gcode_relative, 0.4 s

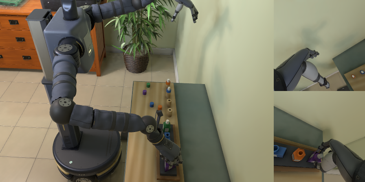R 537 -550 104, -1 0 -100, 94 -35 -1, 33, tips 15 23 124, 24 71 125, 6 70 125, -10 40 66, -22 39 59. L 625 76 451, 0 0 -100, -100 0 0, 96, tips 15 12 123, 21 -106 124, 4 -106 125, -13 -107 122, -28 -104 102. Base. Camera 399 -1105 985, -1 75 -66, 100 3 2

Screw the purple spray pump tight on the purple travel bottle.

T1 G91 G1 X-0.6 Y-0.8 Z-0.4 A-0.2 B-0.1 C26.6 S32.9
